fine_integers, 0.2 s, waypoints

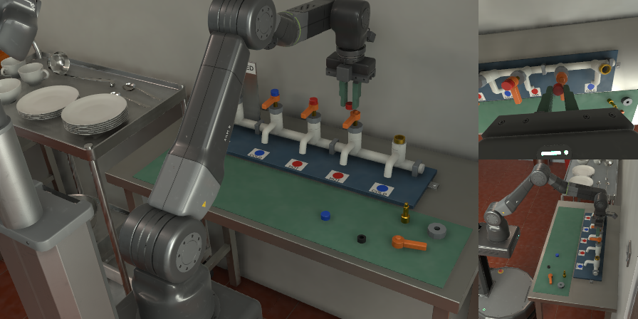R 720 -51 179, -1 0 -100, -1 -100 0, 20. Base. Camera -482 -611 894, 66 51 -55, 56 -82 -9
72039,-5128,17888,-31375,138,85,2041,0,0,0

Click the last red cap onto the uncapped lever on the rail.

73069,-5909,17762,-31396,136,24,944,14,2,-1
